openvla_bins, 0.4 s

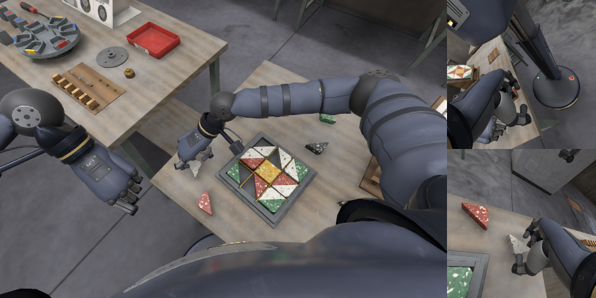R -84 45 636, 0 48 88, -90 39 -22, 23, tips 16 20 107, 17 74 108, 6 43 75, -10 40 66, -21 39 60. L -215 106 448, 0 48 88, -79 -54 30, 22, tips 16 -21 106, 17 -73 107, 6 -44 74, -10 -40 66, -21 -39 59. Base. Camera 612, 0 -48 -88

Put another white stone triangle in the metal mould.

126 131 133 128 128 129 62 128 128 128 128 128 128 128 128 128 128 128 128 128 128 128 128 128 128 128 128 128 58 128 128 128 128 128 128 128 128 128 128 128 128 128 128 128 128 128 128
